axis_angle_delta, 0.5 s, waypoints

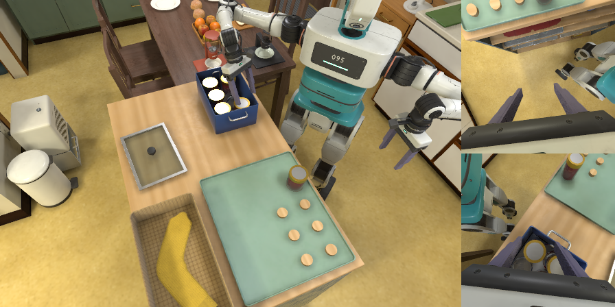R 340 -283 161, 6 37 -93, 99 -17 0, 86. L 322 330 179, 0 0 -100, -64 -77 0, 84. Base. Camera 1158 181 1068, -48 -32 -82, -55 83 0

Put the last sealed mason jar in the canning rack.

right position: 9.0 15.9 -1.2; rotation: -0.94 -0.02 0.34 2.2
left position: 0.0 0.0 0.0; rotation: -0.94 0.34 -0.03 0.1
base: 0.0 0.0 0.0
